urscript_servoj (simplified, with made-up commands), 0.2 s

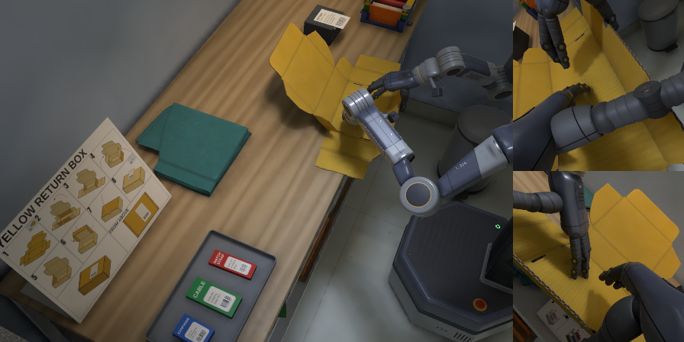R joints 31 20 -67 115 -1 -77 25, 459 -32 845, 19 6 -98, 94 29 20, 96, tips 16 -10 124, 21 106 124, 4 107 126, -13 107 121, -28 105 102. L joints 37 58 -73 80 73 -80 -46, 502 122 810, -2 18 -98, -18 97 19, 96, tips 122 -1 31, 27 -136 104, 5 -154 101, -12 -141 101, -33 -114 95. Torso joints 520. Base. Camera 312 1185 2008, 27 -54 -79, -90 -44 -1
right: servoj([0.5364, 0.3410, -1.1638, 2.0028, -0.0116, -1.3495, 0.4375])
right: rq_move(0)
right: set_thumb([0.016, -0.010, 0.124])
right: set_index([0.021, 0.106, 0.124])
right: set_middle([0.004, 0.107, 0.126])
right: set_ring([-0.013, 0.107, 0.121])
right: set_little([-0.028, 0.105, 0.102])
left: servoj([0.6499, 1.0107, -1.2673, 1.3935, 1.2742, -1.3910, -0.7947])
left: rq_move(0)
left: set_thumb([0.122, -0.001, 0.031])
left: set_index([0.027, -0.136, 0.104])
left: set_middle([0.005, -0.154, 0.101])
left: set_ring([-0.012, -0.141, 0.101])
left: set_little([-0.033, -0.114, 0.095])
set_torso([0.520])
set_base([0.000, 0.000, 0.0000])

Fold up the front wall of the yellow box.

right: servoj([0.3840, 0.5308, -1.0497, 1.8891, 0.1490, -1.5225, 0.5302])
right: rq_move(28)
right: set_thumb([0.017, -0.004, 0.125])
right: set_middle([0.004, 0.107, 0.125])
right: set_ring([-0.012, 0.107, 0.121])
left: servoj([0.6181, 1.0253, -1.2892, 1.3713, 1.2571, -1.4117, -0.7814])
left: set_thumb([0.122, 0.000, 0.031])
left: set_index([0.029, -0.132, 0.107])
left: set_middle([0.015, -0.154, 0.100])
left: set_ring([-0.015, -0.138, 0.104])
left: set_little([-0.033, -0.115, 0.095])
set_base([0.000, 0.000, -0.0002])
